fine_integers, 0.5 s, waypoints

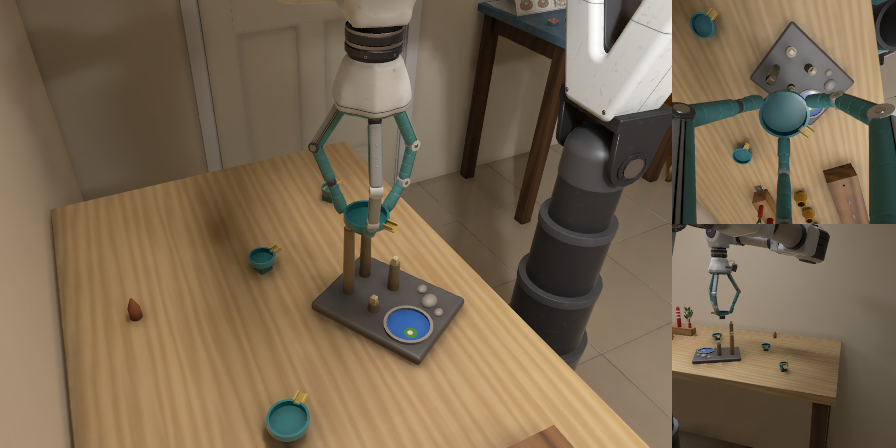R 396 52 181, 1 0 -100, -73 69 -1, 53, tips 0 -33 199, 29 17 199, -28 16 199. Base. Camera 598 574 588, -24 -76 -61, -95 30 0
39576,5169,18064,-12443,28791,-51,5299,0,-3252,19884,2903,1655,19900,-2842,1628,19912,0,0,0

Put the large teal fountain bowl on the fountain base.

38283,6334,8745,-12478,28811,60,3774,0,-2731,19786,1993,1159,19703,-1844,1147,19726,-2,10,1
